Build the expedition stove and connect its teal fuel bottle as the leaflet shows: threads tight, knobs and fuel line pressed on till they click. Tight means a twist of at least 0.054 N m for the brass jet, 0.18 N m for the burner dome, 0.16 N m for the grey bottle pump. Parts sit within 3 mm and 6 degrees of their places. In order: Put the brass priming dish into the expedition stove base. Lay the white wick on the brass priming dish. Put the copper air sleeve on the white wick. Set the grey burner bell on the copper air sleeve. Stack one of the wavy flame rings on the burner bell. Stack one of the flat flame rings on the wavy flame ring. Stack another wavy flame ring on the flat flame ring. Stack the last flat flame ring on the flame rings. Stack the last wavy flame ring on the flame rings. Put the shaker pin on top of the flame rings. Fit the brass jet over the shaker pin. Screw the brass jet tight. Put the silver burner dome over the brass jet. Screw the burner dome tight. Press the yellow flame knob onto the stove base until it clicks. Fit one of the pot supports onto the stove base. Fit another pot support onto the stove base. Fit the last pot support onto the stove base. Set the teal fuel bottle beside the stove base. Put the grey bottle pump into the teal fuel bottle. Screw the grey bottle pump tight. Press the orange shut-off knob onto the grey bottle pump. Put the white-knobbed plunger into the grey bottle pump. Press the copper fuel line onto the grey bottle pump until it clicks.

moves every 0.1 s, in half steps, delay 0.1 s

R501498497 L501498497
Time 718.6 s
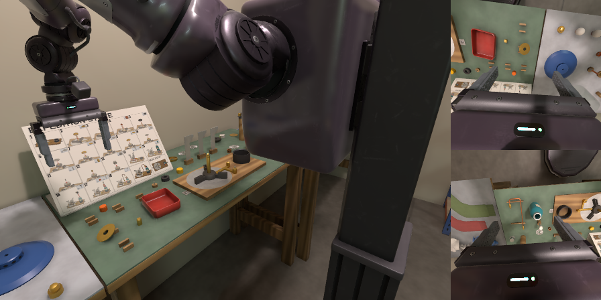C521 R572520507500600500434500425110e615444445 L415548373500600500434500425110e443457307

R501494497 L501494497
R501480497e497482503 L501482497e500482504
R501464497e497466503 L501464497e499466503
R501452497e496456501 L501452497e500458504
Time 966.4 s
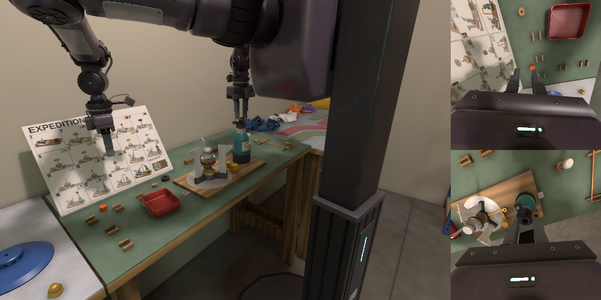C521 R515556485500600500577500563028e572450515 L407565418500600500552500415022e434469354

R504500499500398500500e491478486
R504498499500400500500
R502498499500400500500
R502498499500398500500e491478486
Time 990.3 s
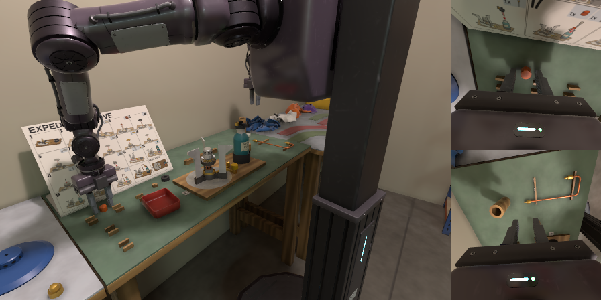C521 R537555552500600500571500430028e599458520 L399606404500600499562500579037e433488358

hold
L502498499500498500463
hold
hold
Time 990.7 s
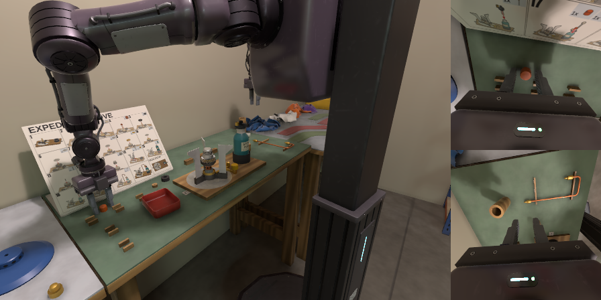C521 R537555552500600500571500430028e599458520 L399606404500600499561500579037e433488358

hold
hold
hold
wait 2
L502484499
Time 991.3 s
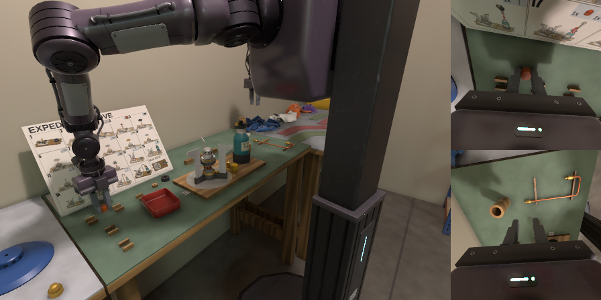C521 R537555552500600500571500430028e599458520 L399606404500600499561500579021e433488358

L508468503
L534456521
L563448536
L580446547e500480494
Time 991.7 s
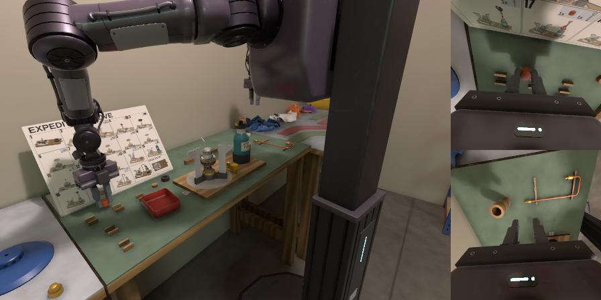C521 R537555552500600500571500430028e599458520 L402601406500600500561500579021e434486355

L585450549500500500500
L584452552
L583454550
L583454550
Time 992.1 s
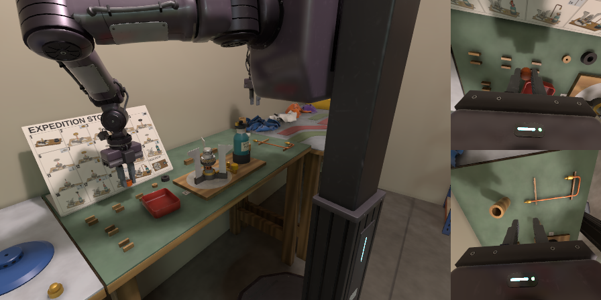C521 R537555552500600500571500430028e599459520 L420589417499600500561500579021e434483354

L584454552
L584454552
L586454551
L586456551e488492569
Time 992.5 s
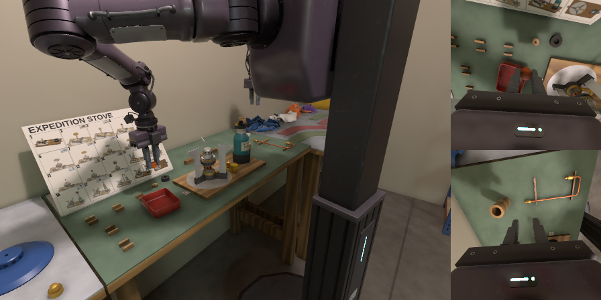C521 R537555552500600500571500430028e599459520 L438579428500600500561500579021e432482360

L586460551e489482577
Re492498501 L586462553e494466590
Re496502500 L588464552e500450601
L586464553e510450605
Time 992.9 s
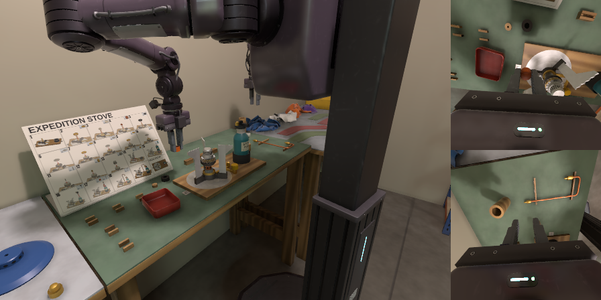C521 R537555552500600500571500430028e599458520 L457570440500600500561500579021e430478377

L586464553e517450602
L590468551e529450605
L591472553e540454605
L588474552e545470596
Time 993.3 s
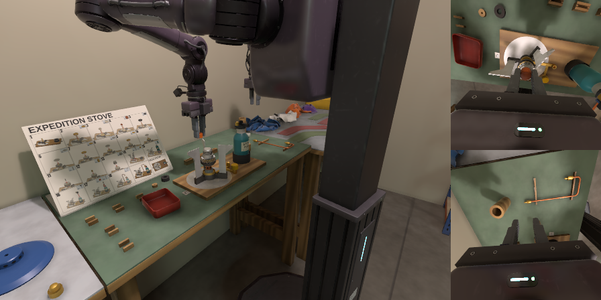C521 R537555552500600500571500430028e599458520 L477563453499600500561501579021e434466400

L587474555e554466591
L589474554e560470584
L588476552e561486577
L588476552
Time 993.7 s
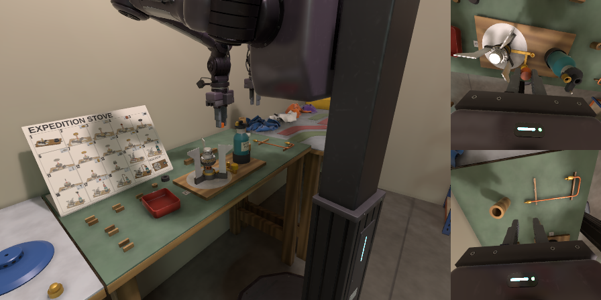C521 R537555552500600500571500430028e599458520 L497557465500600499561501579021e446458421

L588478552e572482565
L580484547e574476555
L566490539e563488542
L538506520
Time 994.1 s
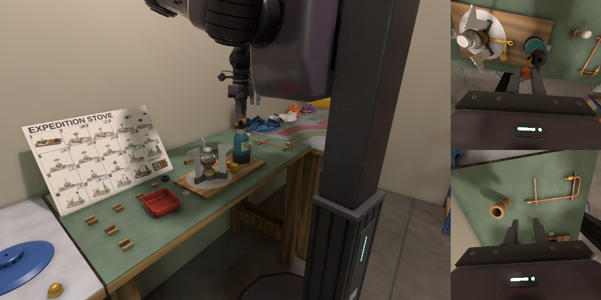C521 R537555552500600500571500430028e599458520 L516553477499600499561501579021e462455436

L510518503
L497514497
hold
R501498497
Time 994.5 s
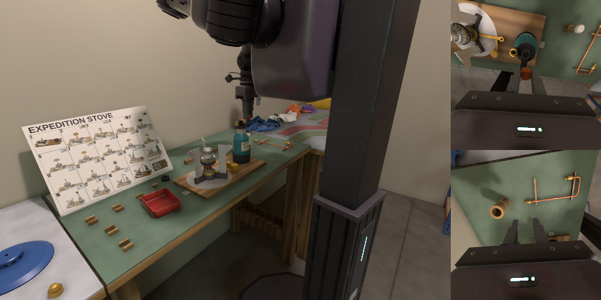C521 R537555552500600500571500430028e599458520 L521555480500600500561500579021e467456439

hold
hold
hold
L498500494
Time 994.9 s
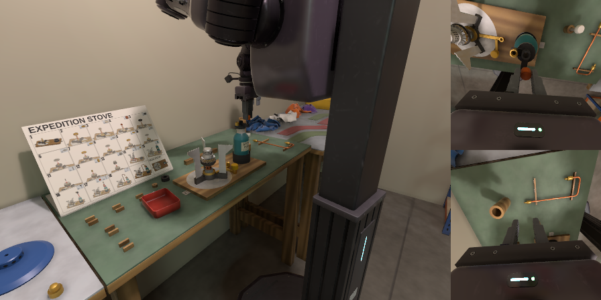C521 R537555552500600500571500430028e599458520 L521555480500600500561500579021e467456439

L495500493
hold
hold
L501498497
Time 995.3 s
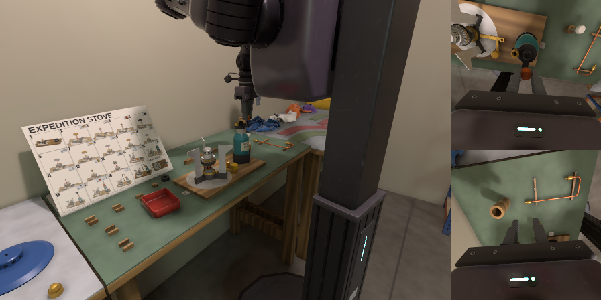C521 R537555552500600500571500430028e599458520 L520555480500600500561500579021e466456439

hold
L500500496
L497502493
L497508493
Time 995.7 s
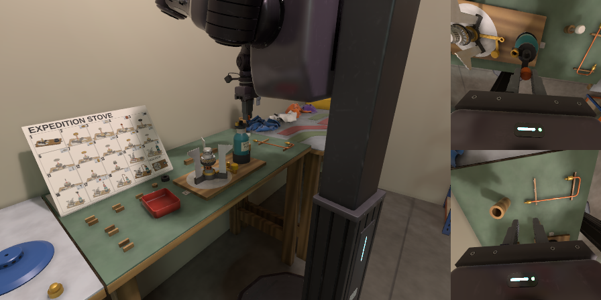C521 R537555552500600500571500430028e599458520 L521555480500600500561500579021e466456439

L500518494
L500518496
hold
hold
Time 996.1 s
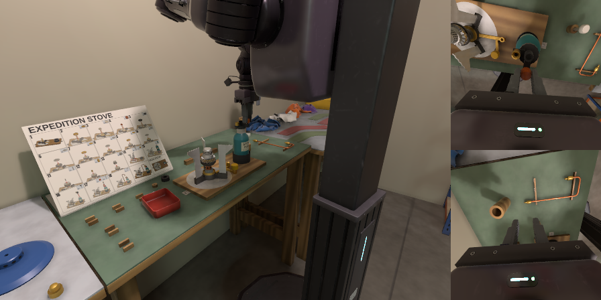C521 R537555552500600500571500430028e599458520 L520559479500600500561500579021e466458440

L500500496
hold
hold
L499504498
L499510498
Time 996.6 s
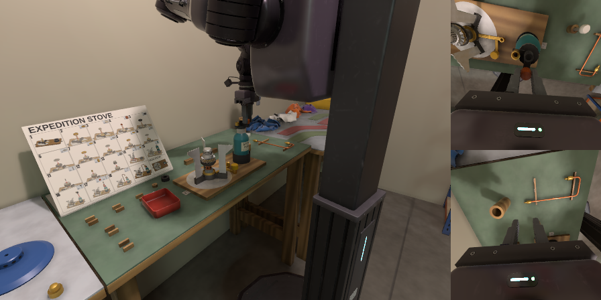C521 R537555552500600500571500430028e599458520 L520559479500600500561500579021e466458440

L499512498
L499516496
L499518496
hold
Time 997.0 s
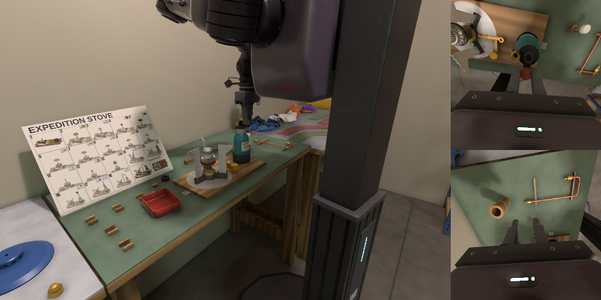C521 R537555552500600500571500430028e599458520 L520560479500600500561500579021e466459440

hold
L499504496
L499494496
L499492496
hold
